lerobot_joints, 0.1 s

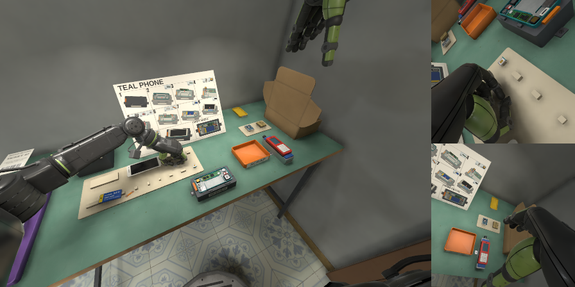R joints -13 134 53 95 -64 83 -142, 421 -256 419, 0 0 -100, 100 0 0, 96, tips 15 -12 123, 21 106 124, 4 106 125, -13 107 122, -28 104 102. L joints 75 32 -80 75 107 -64 -53, 531 80 1, -1 -2 -100, -3 100 -2, 2, tips 18 -33 106, 19 -58 108, 7 -43 70, -10 -40 62, -21 -40 56. Torso joints 362. Base. Head -10 42. Camera 104 -15 488, 73 -12 -67, -17 -99 0
{"right_j1.pos": -13.3, "right_j2.pos": 134.1, "right_j3.pos": 53.1, "right_j4.pos": 94.5, "right_j5.pos": -63.8, "right_j6.pos": 82.6, "right_j7.pos": -141.9, "right_grip.pos": 100, "right_thumb_x.pos": 15.0, "right_thumb_y.pos": -12.0, "right_thumb_z.pos": 123.1, "right_index_x.pos": 21.1, "right_index_y.pos": 105.6, "right_index_z.pos": 124.2, "right_middle_x.pos": 4.0, "right_middle_y.pos": 106.3, "right_middle_z.pos": 125.3, "right_ring_x.pos": -12.5, "right_ring_y.pos": 106.7, "right_ring_z.pos": 121.6, "right_little_x.pos": -28.1, "right_little_y.pos": 104.4, "right_little_z.pos": 102.2, "left_j1.pos": 75.4, "left_j2.pos": 32.0, "left_j3.pos": -79.8, "left_j4.pos": 75.0, "left_j5.pos": 107.4, "left_j6.pos": -64.1, "left_j7.pos": -53.5, "left_grip.pos": 3, "left_thumb_x.pos": 18.1, "left_thumb_y.pos": -33.2, "left_thumb_z.pos": 106.4, "left_index_x.pos": 18.9, "left_index_y.pos": -58.2, "left_index_z.pos": 107.9, "left_middle_x.pos": 6.7, "left_middle_y.pos": -43.1, "left_middle_z.pos": 70.1, "left_ring_x.pos": -10.0, "left_ring_y.pos": -39.7, "left_ring_z.pos": 62.2, "left_little_x.pos": -21.0, "left_little_y.pos": -39.5, "left_little_z.pos": 55.6, "t1.pos": 362.5, "forward.pos": 0.0, "left.pos": 0.0, "turn_left.pos": 0.0, "pan.pos": -9.5, "tilt.pos": 42.2}

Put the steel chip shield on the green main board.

{"right_j1.pos": -13.3, "right_j2.pos": 134.1, "right_j3.pos": 53.1, "right_j4.pos": 94.5, "right_j5.pos": -63.8, "right_j6.pos": 82.6, "right_j7.pos": -141.9, "right_grip.pos": 100, "right_thumb_x.pos": 14.9, "right_thumb_y.pos": -12.0, "right_thumb_z.pos": 123.1, "right_index_x.pos": 21.1, "right_index_y.pos": 105.6, "right_index_z.pos": 124.3, "right_middle_x.pos": 3.9, "right_middle_y.pos": 106.3, "right_middle_z.pos": 125.3, "right_ring_x.pos": -12.6, "right_ring_y.pos": 106.7, "right_ring_z.pos": 121.6, "right_little_x.pos": -28.2, "right_little_y.pos": 104.3, "right_little_z.pos": 102.2, "left_j1.pos": 75.4, "left_j2.pos": 32.0, "left_j3.pos": -79.8, "left_j4.pos": 75.0, "left_j5.pos": 107.4, "left_j6.pos": -64.1, "left_j7.pos": -53.6, "left_grip.pos": 0, "left_thumb_x.pos": 18.5, "left_thumb_y.pos": -36.6, "left_thumb_z.pos": 105.1, "left_index_x.pos": 19.4, "left_index_y.pos": -54.2, "left_index_z.pos": 106.5, "left_middle_x.pos": 6.7, "left_middle_y.pos": -43.1, "left_middle_z.pos": 67.1, "left_ring_x.pos": -10.0, "left_ring_y.pos": -39.7, "left_ring_z.pos": 59.2, "left_little_x.pos": -21.0, "left_little_y.pos": -39.5, "left_little_z.pos": 53.6, "t1.pos": 362.4, "forward.pos": 0.0, "left.pos": 0.1, "turn_left.pos": 0.0, "pan.pos": -9.5, "tilt.pos": 42.2}
